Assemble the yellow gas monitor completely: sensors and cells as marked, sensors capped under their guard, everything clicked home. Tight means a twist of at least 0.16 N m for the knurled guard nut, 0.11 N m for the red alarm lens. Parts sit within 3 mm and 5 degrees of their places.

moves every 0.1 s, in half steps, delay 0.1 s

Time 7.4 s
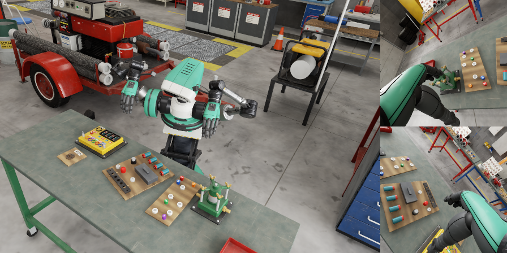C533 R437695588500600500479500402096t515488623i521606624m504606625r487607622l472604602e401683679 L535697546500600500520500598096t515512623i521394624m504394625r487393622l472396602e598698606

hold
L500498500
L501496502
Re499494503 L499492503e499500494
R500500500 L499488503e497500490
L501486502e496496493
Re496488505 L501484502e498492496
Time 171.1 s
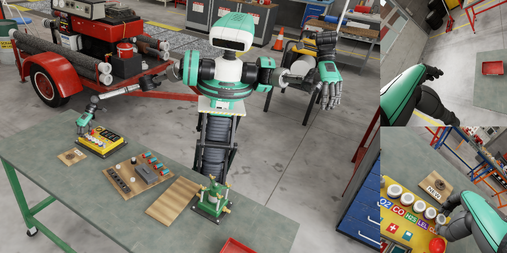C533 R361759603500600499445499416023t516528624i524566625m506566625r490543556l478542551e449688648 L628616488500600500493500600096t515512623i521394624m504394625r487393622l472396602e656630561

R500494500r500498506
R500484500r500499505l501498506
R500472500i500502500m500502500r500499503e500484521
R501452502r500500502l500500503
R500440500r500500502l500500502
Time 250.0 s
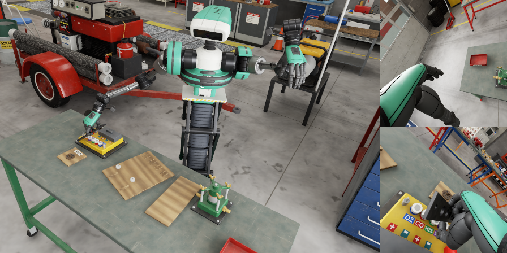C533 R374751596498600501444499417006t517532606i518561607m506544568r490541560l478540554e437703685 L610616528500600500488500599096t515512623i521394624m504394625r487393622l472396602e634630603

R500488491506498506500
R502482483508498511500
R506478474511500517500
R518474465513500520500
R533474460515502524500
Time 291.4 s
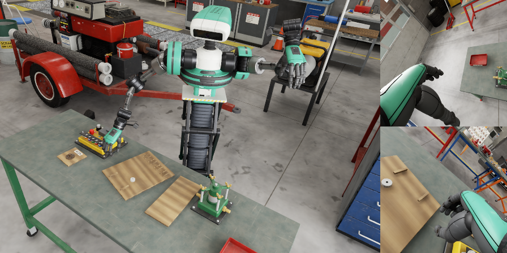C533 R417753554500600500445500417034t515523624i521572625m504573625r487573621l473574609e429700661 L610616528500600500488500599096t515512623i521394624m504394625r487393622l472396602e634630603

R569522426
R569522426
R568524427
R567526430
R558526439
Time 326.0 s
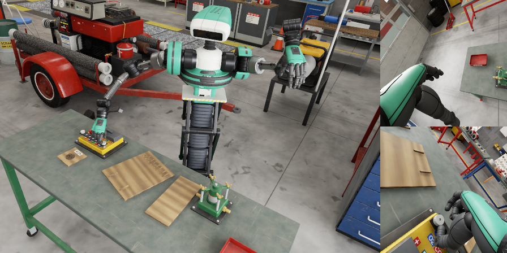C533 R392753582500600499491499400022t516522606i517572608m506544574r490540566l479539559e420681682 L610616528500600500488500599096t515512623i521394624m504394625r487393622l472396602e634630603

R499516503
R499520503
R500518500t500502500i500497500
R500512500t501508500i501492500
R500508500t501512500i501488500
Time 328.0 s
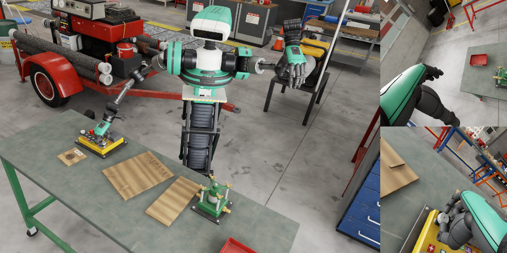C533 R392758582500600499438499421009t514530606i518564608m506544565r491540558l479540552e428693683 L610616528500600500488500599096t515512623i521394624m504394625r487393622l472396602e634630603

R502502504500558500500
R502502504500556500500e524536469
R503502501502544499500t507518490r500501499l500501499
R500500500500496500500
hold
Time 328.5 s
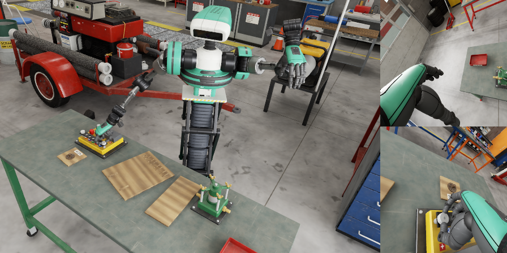C533 R392758582499600499409499459009t512530607i520563608m506545563r490541557l478541551e435704677 L610616528500600500488500599096t515512623i521394624m504394625r487393622l472396602e634630603

Rr500502499
hold
hold
R503498501t506516491i501482489
R503496501502500499500t503507497i500492496
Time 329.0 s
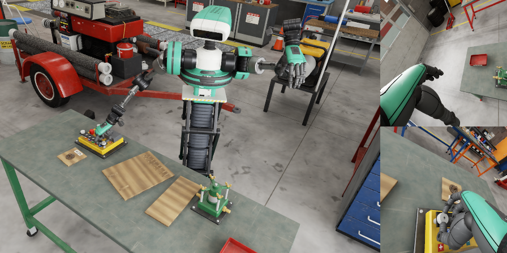C533 R392758583499600499413499450009t514530607i520563609m506545563r490543556l478542551e434702679 L610616528500600500488500599096t515512623i521394624m504394625r487393622l472396602e634630603

Rt499500500i499500500
R504496498t498499500i498501500
Rt499497500i499502500
R500496500t500496501i500502500
R500496500t500495500i500505499m500500501r500499501
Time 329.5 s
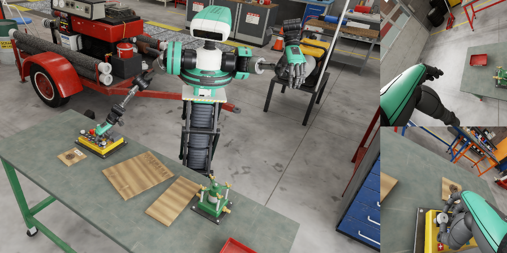C533 R392757583500600499413499450011t514529607i520565609m506545563r490543556l478542551e434702679 L610616528500600500488500599096t515512623i521394624m504394625r487393622l472396602e634630603

R500494500t501494500i498508499m500499505r500498503l500499501
R500486500t502496499i498506499m500498507r500496505l501498505
R499474503t502499499i498501499m500498508r500498506l500498504
R496458514500496500500t501496500i498504500m500500506l501498506
R487446527500490500500t499490504i497509504m500501504r500499503
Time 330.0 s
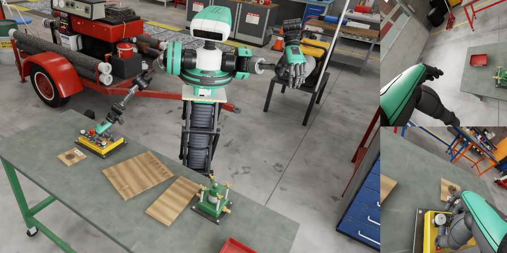C533 R392754583500600499413499450020t515522607i518572608m506543570r490540560l478540554e433701679 L610616528500600500488500599096t515512623i521394624m504394625r487393622l472396602e634630603

R480438547500484500500t499486512i498515513r500500502l501500504
R471436564500478500500t499485515i499514516r500500502l500500502
R467438574500472500500t503485513i500512512m500500501r500500502
R466442575500472500500t501489507i500507505r500500502l500500501
R464446576500472500500t501494502i500506501e522478554
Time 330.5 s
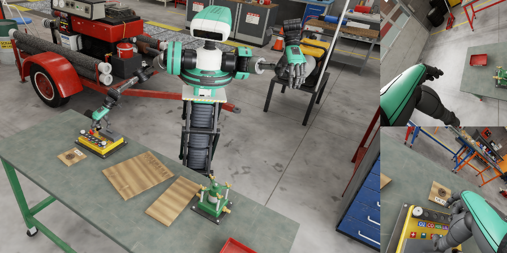C533 R386739596500600499423499437048t515504622i515591624m506544574r490540565l479539559e433694693 L610616528500600500488500599096t515512623i521394624m504394625r487393622l472396602e634630603

R467450577502472499500t499497500e531496540
R470460571502472499500t499499500e533512523
R474472562500476500500e525510516
R479488545500484500500e514502513
R487502530502490499500
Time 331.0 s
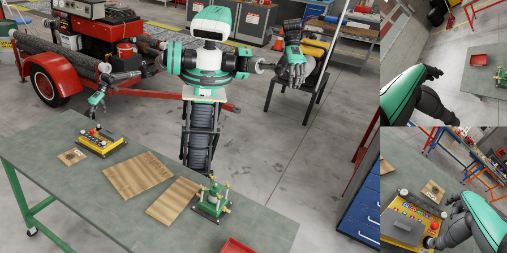C533 R377727616500600499442499419058t515497624i515596625m506544574r490540566l479539560e441692704 L610616528500600500488500599096t515512623i521394624m504394625r487393622l472396602e634630603

R494504515502494499500
hold
hold
hold
hold
hold
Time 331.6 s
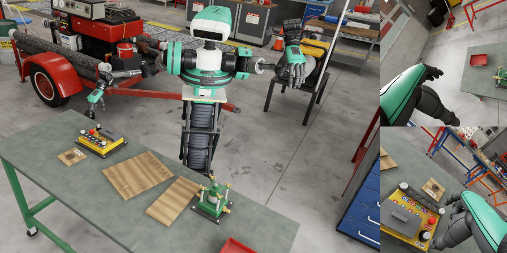C533 R376727619500600500445500417058t515497624i515596625m506544574r490540566l479539560e441692705 L610616528500600500488500599096t515512623i521394624m504394625r487393622l472396602e634630603

R501500497
hold
hold
hold
hold
hold
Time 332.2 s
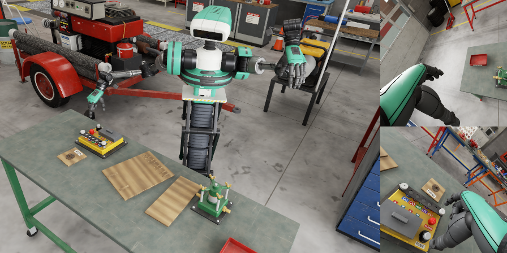C533 R376727619500600500445500417058t515497624i515596625m506544574r490540566l479539560e441692704 L610616528500600500488500599096t515512623i521394624m504394625r487393622l472396602e634630603

hold
hold
hold
hold
hold
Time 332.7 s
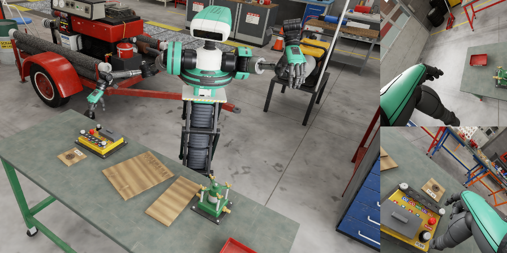C533 R376727619500600500445500417058t515497624i515596625m506544574r490540566l479539560e441692704 L610616528500600500488500599096t515512623i521394624m504394625r487393622l472396602e634630603

done
